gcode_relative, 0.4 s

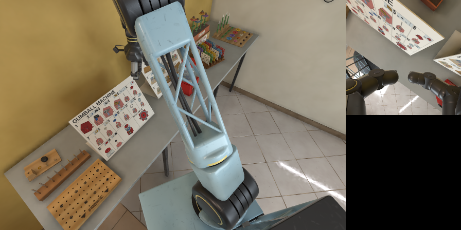R 736 76 330, -12 9 -99, 89 -42 -14, 16, tips 0 -21 158, 30 123 158, 0 18 160, -30 118 163. Base. Camera 9 175 919, 56 -23 -80, -38 -93 0

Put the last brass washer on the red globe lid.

G91 G1 X-29.6 Y111.3 Z-2.4 A-0.6 B-2.6 C9.9 S16.1
